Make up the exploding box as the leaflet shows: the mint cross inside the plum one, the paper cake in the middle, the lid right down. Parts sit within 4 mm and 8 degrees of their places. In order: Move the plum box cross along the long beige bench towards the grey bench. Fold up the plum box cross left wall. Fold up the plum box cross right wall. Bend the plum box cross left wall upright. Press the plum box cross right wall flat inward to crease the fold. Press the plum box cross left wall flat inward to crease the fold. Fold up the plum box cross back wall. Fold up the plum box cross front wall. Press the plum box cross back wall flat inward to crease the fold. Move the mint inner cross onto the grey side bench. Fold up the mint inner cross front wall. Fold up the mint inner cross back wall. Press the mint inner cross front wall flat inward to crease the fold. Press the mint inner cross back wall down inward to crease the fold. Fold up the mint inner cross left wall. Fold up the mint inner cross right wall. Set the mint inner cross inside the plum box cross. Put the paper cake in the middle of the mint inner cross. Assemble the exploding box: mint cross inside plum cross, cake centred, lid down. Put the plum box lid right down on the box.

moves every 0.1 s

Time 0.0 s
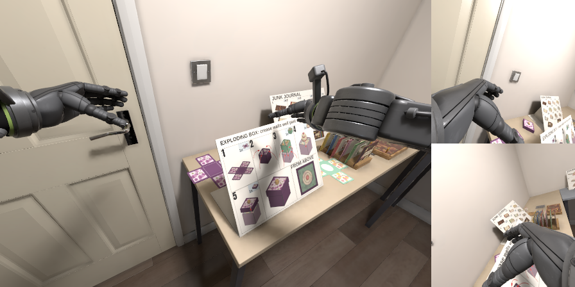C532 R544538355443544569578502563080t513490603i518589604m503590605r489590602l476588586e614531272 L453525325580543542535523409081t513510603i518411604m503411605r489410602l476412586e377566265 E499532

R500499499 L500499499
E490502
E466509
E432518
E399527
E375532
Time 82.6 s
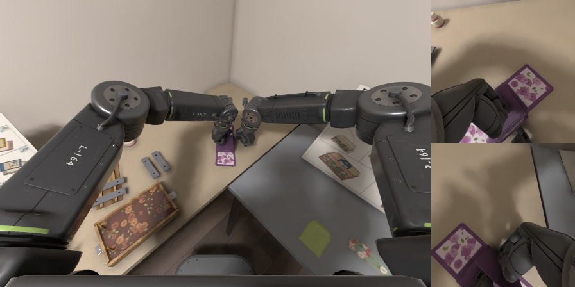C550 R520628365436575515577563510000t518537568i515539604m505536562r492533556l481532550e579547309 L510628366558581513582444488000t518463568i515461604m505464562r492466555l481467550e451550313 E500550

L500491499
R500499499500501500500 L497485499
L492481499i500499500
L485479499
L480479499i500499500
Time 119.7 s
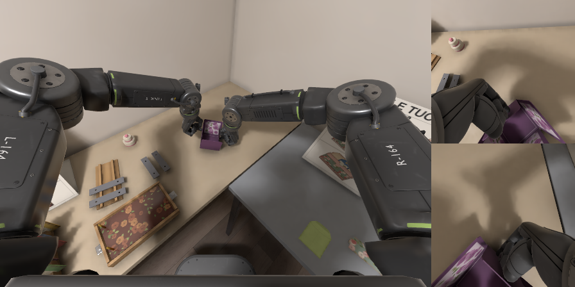C550 R504627366436575515577563510000t518537568i514540605m505536562r492533556l481532550e566548312 L483615366558581513582444488000t518463567i514460605m505464562r492466555l481467550e426539310 E500550

L519509498
L517511499e519506505
L516512499e517507504
L514513498
L513514498
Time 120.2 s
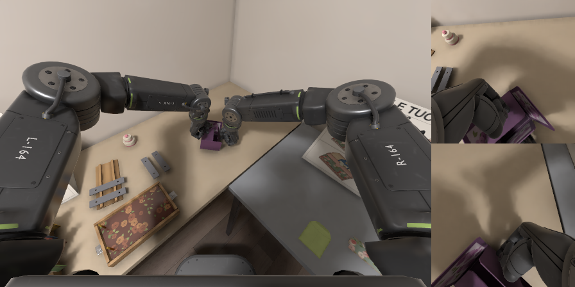C550 R504628366436575515577563510000t518537568i514540605m505536562r492533556l481532550e566548312 L490620366558581513582444488000t518463567i514460605m505464562r492466555l481467550e432541311 E500550

L511515498
L509516499e508517502
L507516499e506519502
L506516499e504520501
L503512499
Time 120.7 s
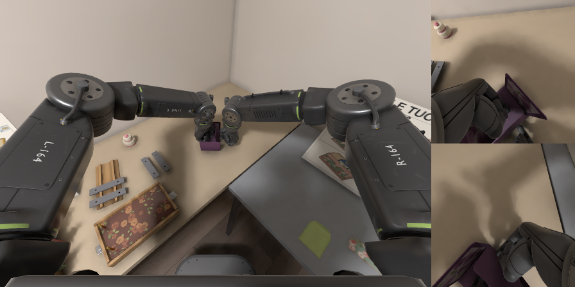C550 R504628366436575514577563510000t518537568i514540605m505536562r492533556l481532550e566548312 L493626366558581513582444488000t518463567i514460604m505464562r492466555l481467550e436547312 E500550

hold
L500503499
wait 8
Li500498501
hold
hold
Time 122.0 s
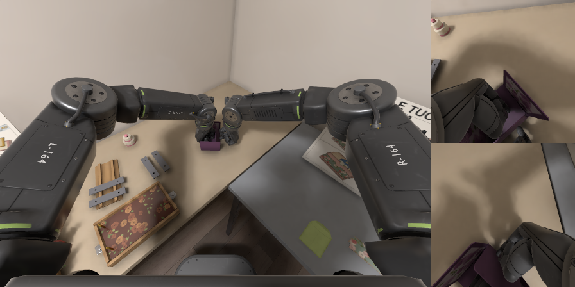C550 R504627366436575515577563510000t518537568i514540605m505536562r492533556l481532550e566548312 L494628366558581513582444488000t518463567i515461604m505464562r492466555l481467550e436548313 E500550

L500499499
hold
hold
Li499498501
Li499497501
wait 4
L499500498
hold
Li499497501
hold
hold
L503495498
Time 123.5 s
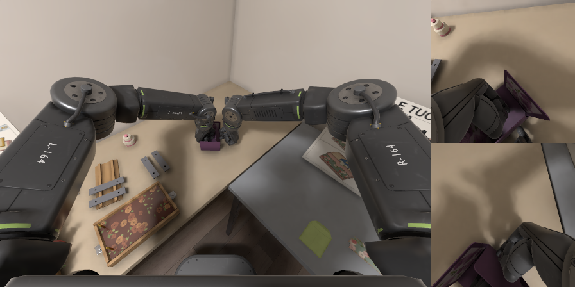C550 R504627366436575514577563510000t518537568i514540605m505536562r492533556l481532550e566548312 L494627366558581513582444488000t518463567i515460604m505464562r492466555l481467550e436548312 E500550

L504491498i499496501
L501485498
L494481499i500501500
L486479499i500501500
L481479499
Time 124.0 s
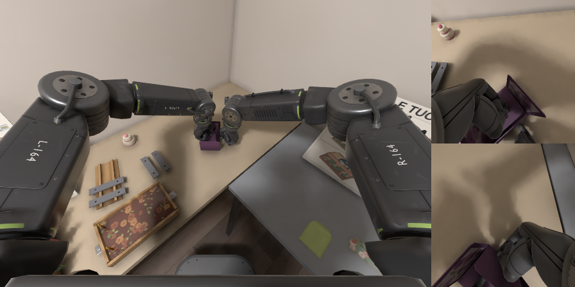C550 R504627366436575514577563510000t518537568i514540605m505536562r492533556l481532550e566548312 L492622366558581513582444488000t518463567i514459605m505464562r492466555l481467550e434545312 E500550

R506497498500501499500 L476481500
R511493498500501498500 L472485500
R513486498500501497500 L468491500500500498500
R511478499500501495500e501483499 L468496500500501497500
R506470498500501494500 L473495499500501499500
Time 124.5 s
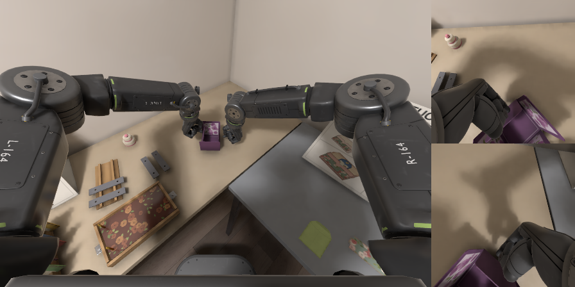C550 R508623365439578515579561509000t518537568i514540605m505536562r492533556l481532550e568546312 L481617366559580513581442488000t518463567i514460605m505464562r492466555l481467550e424542309 E500550

R503465499500501494500 L480491499500500501500
R501472499 L488491499
L495493499500499502500
R501493499500500499500
hold
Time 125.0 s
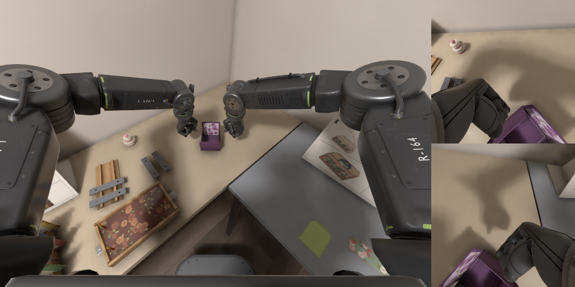C550 R508615366442580516582557508000t518537568i514540605m505536562r492533556l481532550e568540311 L477616366558581513582444488000t518463567i514460605m505464562r492466555l481467550e420540308 E500550

hold
hold
R496488498500499502500 L504489498500501498500
R490480499500499503500 L510480498500501496500
R479479499500499504500 L521479498500501495500
R471486500500499504500 L530486498
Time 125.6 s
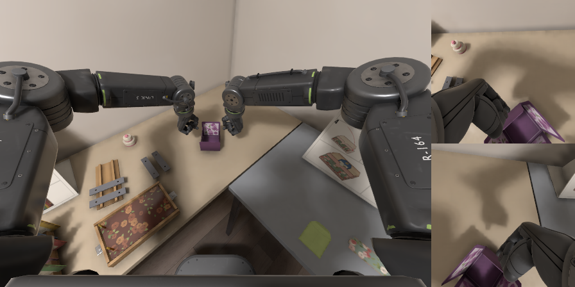C550 R506611365441579515580559509000t518537568i514540605m505536562r492533556l481532550e567538311 L480611366560579513580441487000t518463567i514460605m505464562r492466555l481467550e420539308 E500550

R473499500 L527499498
R482508500 L518508499
R495510499 L506510499500500499500
R504507498e500501500 L496507499
R511503498e505498499 L490503499
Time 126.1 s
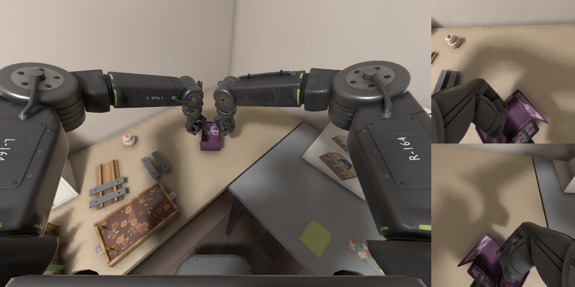C550 R499612365439578515579561509000t518537568i514540605m505536562r492533556l481532550e563540312 L486613366562578512579440488000t518463567i514460605m505464562r492466555l481467550e425540309 E500550

R514500498e509498498 L486500499
R511499499 L489499499
R507497499 L493497499
R503491499 L497491499
R503483499 L498483499
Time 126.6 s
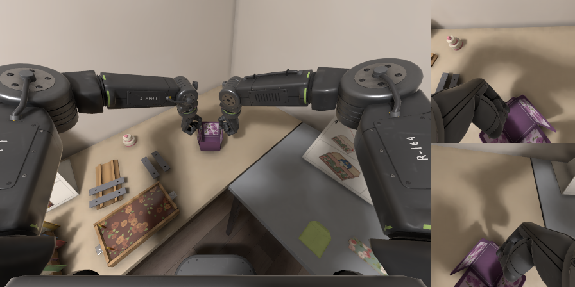C550 R503612365439578515579561509000t518537568i514540605m505536562r492533556l481532550e566539311 L482612366562578512579439487000t518463567i514460605m505464562r492466555l481467550e422540308 E500550

R510474498500501498500 L491474499500500502500
R520469498500501496500 L481469499500499504500
R531471497500501496500 L469471499500499505500
R537474498500501496500 L463474499
R531471498e520483490 L470471499e483484489
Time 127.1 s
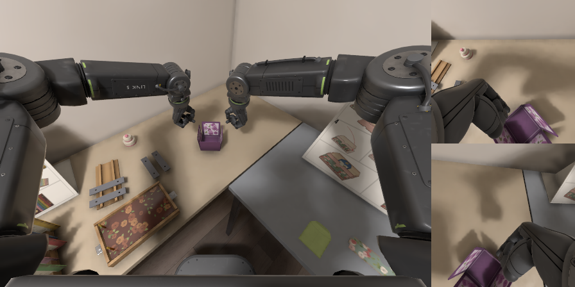C550 R511602365442580515581558508000t518537568i514540605m505536562r492533556l481532550e572533309 L475602366559580513581443488000t518463567i514460605m505464562r492466555l481467550e417535305 E500550

R519464499e510477490 L482464500e492477490
R508460498e500472491 L492460500500500501500e501472492
R502462498e496475493 L498462499e505476494
R501473498 L500473498
R500485499
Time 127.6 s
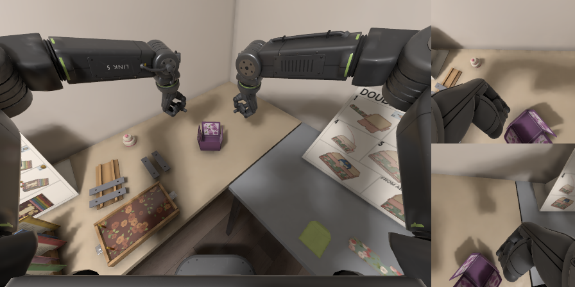C550 R516589365443580516582557508000t518537568i514540605m505536562r492533556l481532550e575524305 L470589366558581513582444488000t518463567i514460605m505464562r492466555l481467550e415526302 E500550

L500493499
hold
hold
hold
hold
Lt500500507i499492502m500500504
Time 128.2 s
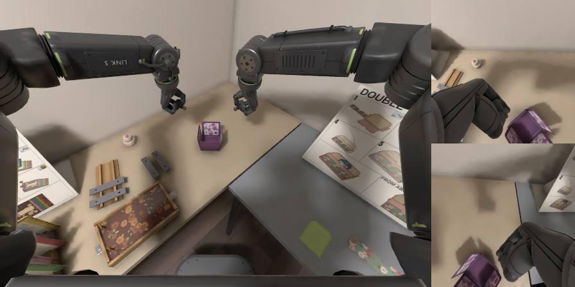C550 R516587365443581516582557508000t518537568i514540605m505536562r492533556l481532550e574523305 L470588366558581513582444488000t518463567i514460605m505464562r492466555l481467550e415525302 E500550

Lt498507524i500476504m499496519
Lt496528536i503461502m499481535
Lt496543529i504460499m500454538l501500500
Lt497540515i504474498m501455525
Lt499526501i504483496m501464509
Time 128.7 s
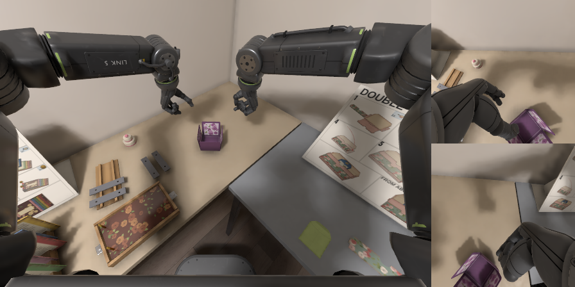C550 R516587365443581516582557508000t518537568i514540605m505536562r492533556l481532550e574523305 L470588366558581513582444488063t513499605i517419607m505427605r492466555l482467550e415525302 E500550

Lt499511498m501483500
hold
hold
Lt500501500
B499500502
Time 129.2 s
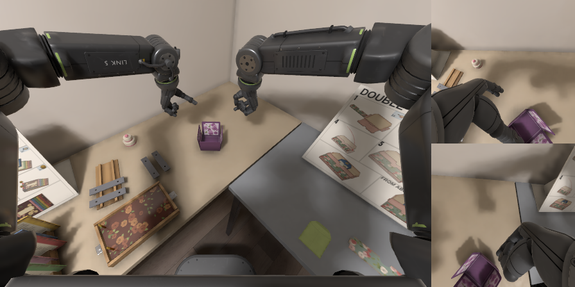C550 R516587365443581516582557508000t518537568i514540605m505536562r492533556l481532550e574523305 L470588366558581513582444488081t512510603i520411604m506411605r492466555l482468550e415525302 E500550

B497500508
B493501517
L500499498 B490502526
B487502534
B484502541
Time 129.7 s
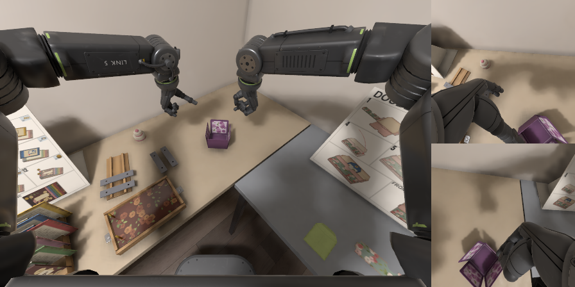C550 R516587365443580516582557508000t518537568i514540605m505536562r492533556l481532550e574523305 L470588366557581513582444488081t513510603i520411604m506411605r492466555l482468550e414525301 E500550

B481503548
B478503555
B476503562
B473503568
B471503573
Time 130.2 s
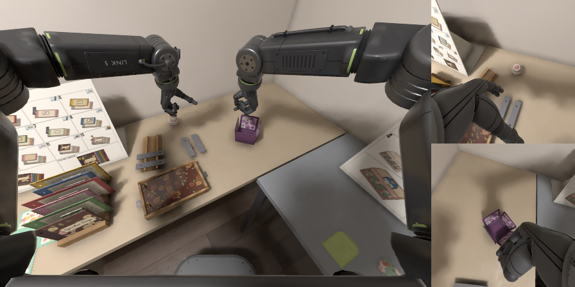C550 R516588365443581515582557508000t518537568i514540605m505536562r492533556l481532550e574523304 L470588366558581513582444488081t513510603i520411604m506411605r492466555l482468550e415525301 E500550

B470503578
B469503582
B467504584
B466504586
B466504588
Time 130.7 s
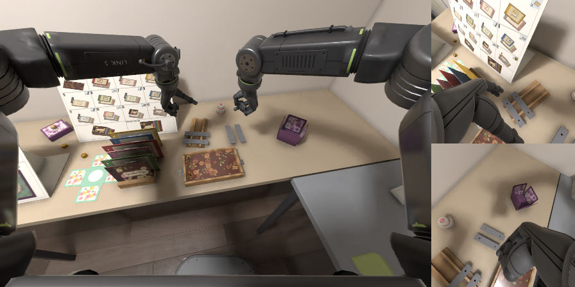C550 R516588365443581515582557508000t518537568i514540605m505536562r492533556l481532550e575523304 L470588366558581513582444488081t513510603i520411604m506411605r492466555l482468550e415525301 E500550

B466503589
B465503588
B466503586
B467504584
B468504582
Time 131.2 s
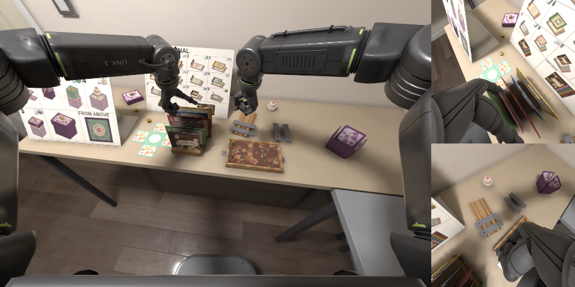C550 R516587365443581516582557508000t518537568i514540605m505536562r492533556l481532550e575523305 L470588366558581513582444488081t513510603i520411604m506411605r492466555l482468550e415525302 E500550

B469504579
B471503574
B473503569
R502499499 B475503563
B478503557
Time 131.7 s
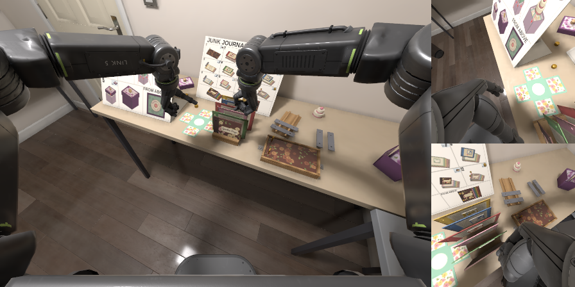C550 R516587365443581516582557508000t518537568i514540605m505536562r492533556l481532550e575523305 L470588366558581513582444488081t513510603i520411604m506411605r492466555l482468550e415525302 E500550

B480502551
B483502544
B486502536
B490502527
B493501519
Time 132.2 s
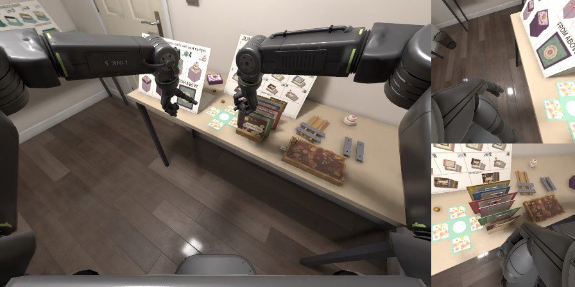C550 R516587365443581516582557508000t518537568i514540605m505536562r492533556l481532550e575523305 L470588366558581513582444488081t513510603i520411604m506411605r492466555l482468550e415525302 E500550

B496501511
hold
hold
hold
R497501509504493494500 L495509499502495494500t500496501i500508501m500505500
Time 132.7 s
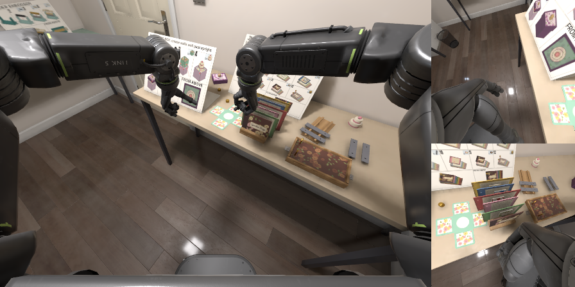C550 R516587365443581516582557508000t518537568i514540605m505536562r492533556l481532550e574523305 L470588366558581513582444488081t513510603i520411604m506411605r492466555l482468550e415525302 E500550

R493502519509486487500 L488519499503490487500t500490501i500514501m500511500
R489505532515478479500 L480534500505484477500t500489501i500514501m500512500
R485506541518473473500 L473543501507480471500t500488500i500512500m500512500
R484508546521469470500 L470550501508477467500t500489500i500512500m500512500
R483508547522467468500 L470552501508475465500t500488500i500511500m500512500
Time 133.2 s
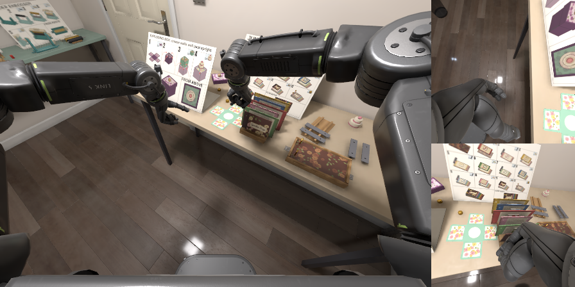C550 R513590377460590517587531539000t518537568i514540605m505536562r492533556l481532550e562525308 L464599368573561531565424498055t513496605i520430605m505426605r492466555l482468550e402535297 E500550

R484508547523466468500e461524511 L471554500508474464500t500487500i500507500m500512500
R486510546523466468500e470533511 L472554500509474464500t500490500i500505500m500505500
R489517544522467469500e480543511 L473554500509474464500t500497500i500503500m500505500
R492527541521469471500e487552510 L475552500508476466500t500497500m500503500
R498542535520472473500e493559508 L478544500507479470500t500498499i500502499l500500499
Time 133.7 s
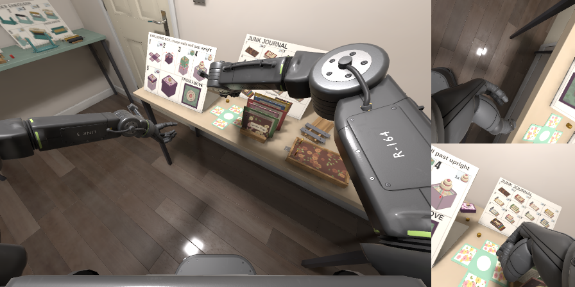C550 R508595396489594532563482575000t518537568i514540605m505536562r492533556l481532550e551536312 L454619369577519561521402504033t513484605i520439605m505438605r492466555l482468550e389554287 E500550

R504554529517475477500e499568505 L482535500506483477500t500499500i500501500e494533488
R508562521514481482500e499567501 L488521500504488486500t500497500i500502500m500502500e497529490
R509563514510486487500e494560498 Lt500500501i500499500m500501500e499518494
R507558507e490551495 L498504499m500499500e500512496
R504549502e489545494 Lt500501500i500499500m500499500l500500501e501505498
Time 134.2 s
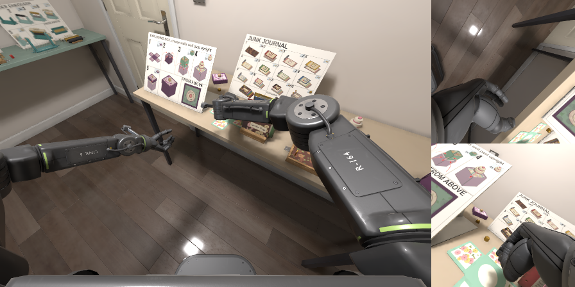C550 R510617405501589547535456583000t518537568i514540605m505536562r492533556l481532550e549559313 L448627370568501573501400500030t513482605i520440605m505440605r492466555l482468550e387564283 E500550

R502538499502498499500
R502528498
R502521498
R501517498
R500512498
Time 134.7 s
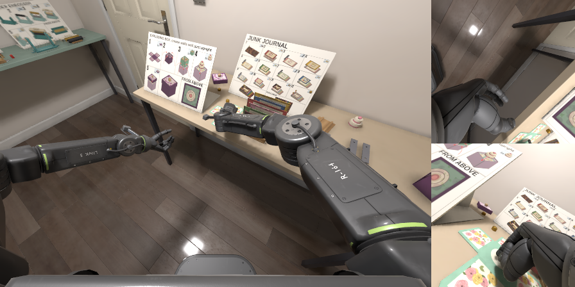C550 R510629406501588548534455583000t518537568i514540605m505536562r492533556l481532550e546569311 L448628370568500573500400500031t513482605i520439605m505439605r492466555l482468550e387564283 E500550

hold
hold
hold
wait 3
L502498498
hold
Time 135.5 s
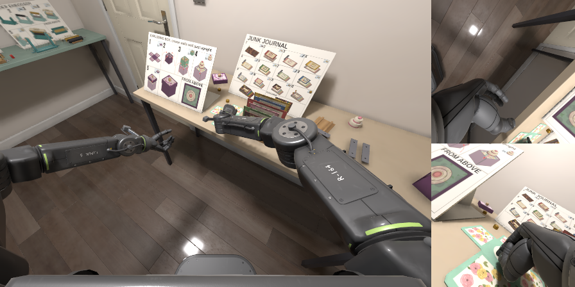C550 R510630406501588548533454582000t518537568i514540605m505536562r492533556l481532550e546570311 L448628370568500573500400500031t513482605i520439605m505439605r492466555l482468550e387564283 E500550

hold
hold
L501499499
Ri500499500
hold
hold
